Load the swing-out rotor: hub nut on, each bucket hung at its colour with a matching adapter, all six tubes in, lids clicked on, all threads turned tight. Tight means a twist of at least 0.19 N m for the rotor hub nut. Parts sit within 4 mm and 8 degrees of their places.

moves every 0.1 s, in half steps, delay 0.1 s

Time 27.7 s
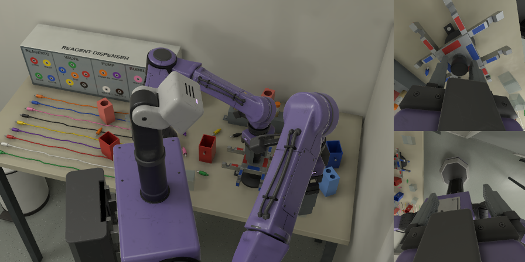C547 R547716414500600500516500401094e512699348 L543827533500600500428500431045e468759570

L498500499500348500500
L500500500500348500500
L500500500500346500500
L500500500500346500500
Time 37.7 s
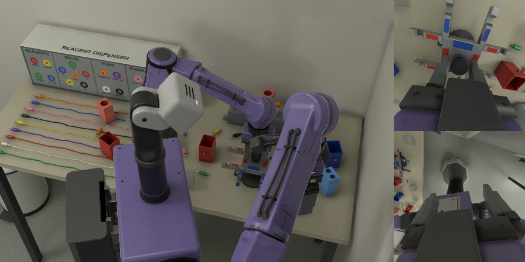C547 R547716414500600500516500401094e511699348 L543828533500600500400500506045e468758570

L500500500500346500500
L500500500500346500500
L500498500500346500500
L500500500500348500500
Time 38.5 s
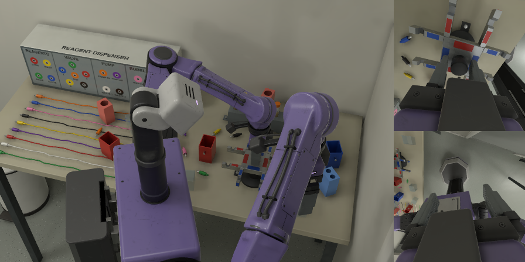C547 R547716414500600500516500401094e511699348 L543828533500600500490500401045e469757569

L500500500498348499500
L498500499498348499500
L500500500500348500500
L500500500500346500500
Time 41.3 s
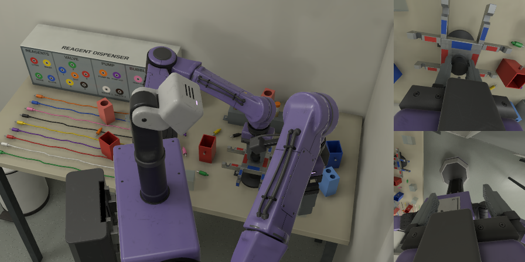C547 R547716414500600500516500401094e511699348 L542828533500600500409500541032e468758569

L502498501500646500500
L502498501501608498500
L503498500501564498500
hold
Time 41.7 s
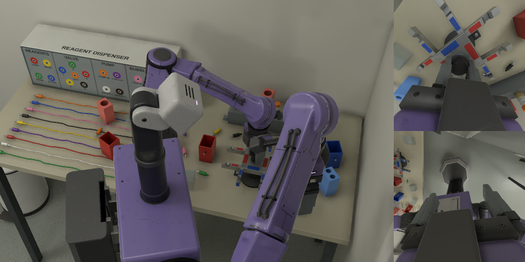C547 R547716414500600500516500401094e511699348 L542828533500600499462500592032e468759570

hold
hold
hold
L503498500500456500513
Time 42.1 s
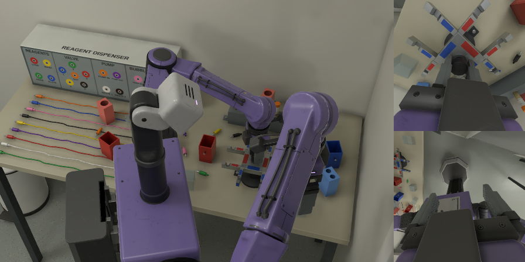C547 R547716414500600500516500401094e511699348 L542828533500600500473500596032e468759570

L503498500500410500500
L500498500500372500500
L500500500500356500500
L499500502500350500500
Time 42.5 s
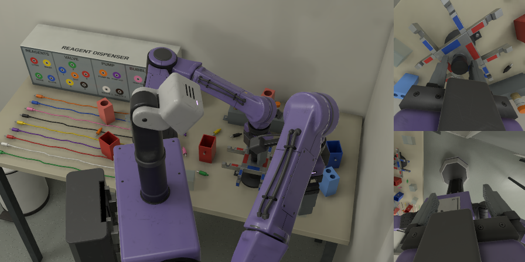C547 R547716414500600500516500401094e511699348 L543828533500600500442500582045e469759570

L500500500500348500500
L500500500500346500500
L500500500500346500500
L498500499500348500500
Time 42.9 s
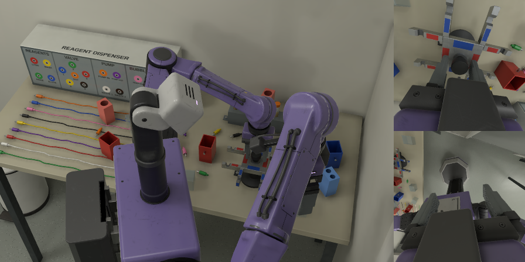C547 R547716414500600500516500401094e511699348 L543827533500600500401500516045e468758570

L500498500500348500500
L500500500500348500500
L500500500500346500500
L500500500500346500500
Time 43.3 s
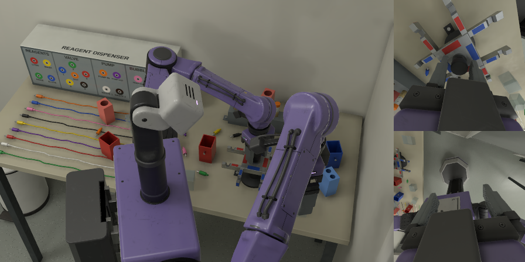C547 R547716414500600500516500401094e511699348 L543828533500600500427500431045e469758569

L500500500500348500500
L500500500500348500500e502502501
L500500500500348500500
L498500499500346500500
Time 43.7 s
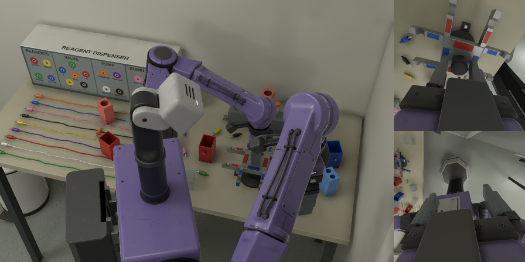C547 R547716414500600500516500401094e511699348 L543827533500600500490500401045e469757569

L498500499498346499500
L500500500498348499500
L500500500498348499500
L500498500500348500500
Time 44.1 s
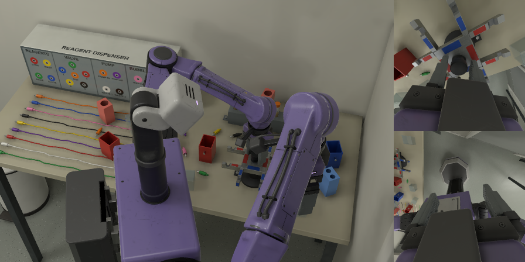C547 R547716414500600500516500401094e511699348 L543828533500600500565500424045e469758569

L500498500500354500500
L500500500500392500500
L500500500500444500478
L500500500500518500500
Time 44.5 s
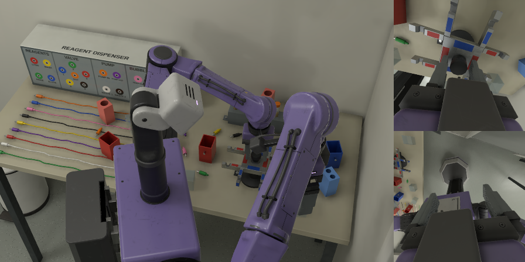C547 R547716414500600500516500401094e511699348 L543828533500600500600500495045e469757569

L500500500500580500500
L501500498500622500500
L501500498500642500500
L501500498500648500500
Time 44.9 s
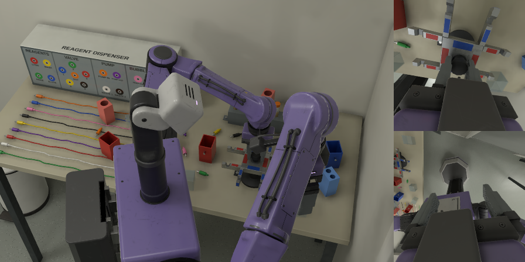C547 R547716414500600500516500401094e511699348 L542828533500600500595500468032e469757569

L501500498500652500500
L500500500500652500500
L500500500500652500500
L500500500500652500500
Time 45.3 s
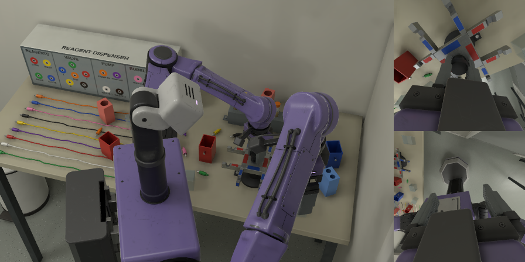C547 R547716414500600500516500401094e511699348 L543828533500600500543500410032e469757569

L500498500500654500500
L500498500500654500500e502508501
L500498500500654500500
L500498500500652500500
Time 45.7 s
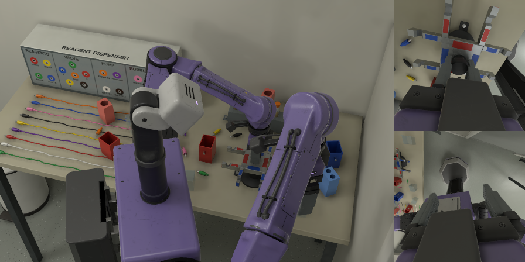C547 R547716414500600500516500401094e511699348 L543828533500600500455500411032e468758569

L500498500500652500500
L500498500500652500500
L502498501500654500500
L502498501500654500500
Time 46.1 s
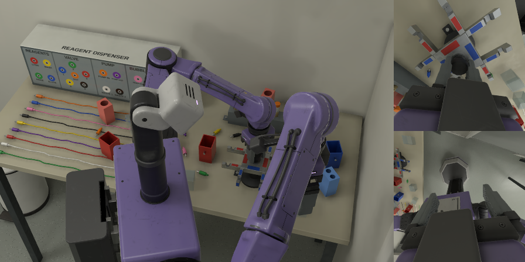C547 R547716414500600500516500401094e511699348 L542828533500600500408500461032e468758570

L502498501500654500500
L502498501500652500500
L502498501500654500500
L502498501501654498500
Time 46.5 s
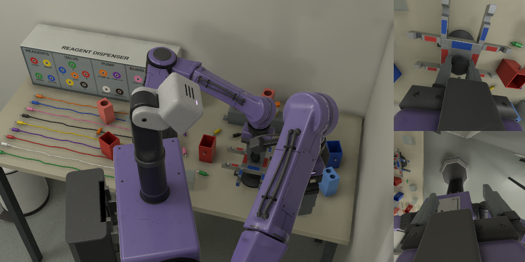C547 R547716414500600500516500401094e511699348 L542828533500600499408500540032e468758570

L501498498501650498500
L500498497500612500500
L498500499500568500500
hold
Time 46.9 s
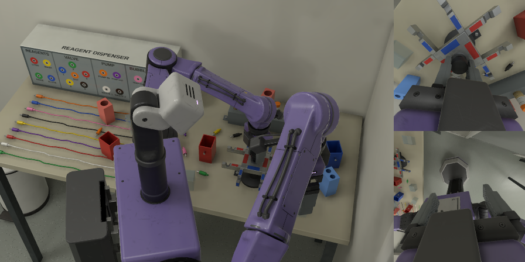C547 R547716414500600500516500401094e511699348 L543828533500600500460500592033e468758570

L500500500500514500500
hold
hold
L500500500500504500513
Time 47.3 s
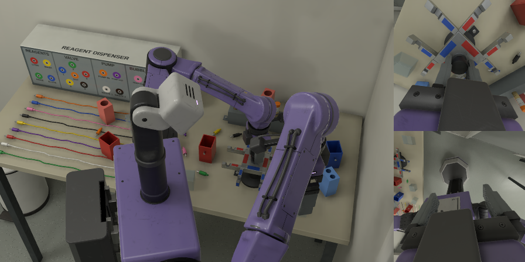C547 R547716414500600500516500401094e511699348 L543828533500600500472500596032e468759570

hold
hold
hold
hold
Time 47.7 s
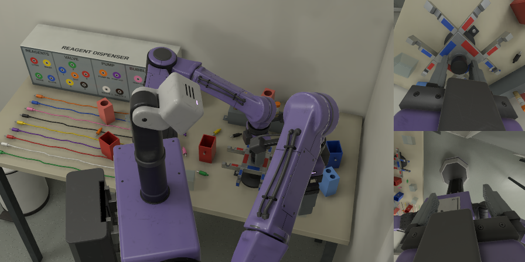C547 R547716414500600500516500401094e511699348 L543828533500600500474500596045e468759570

hold
L500470500
L504444501500498500500
L523426503500486500500
L544432509500474500525e536468495
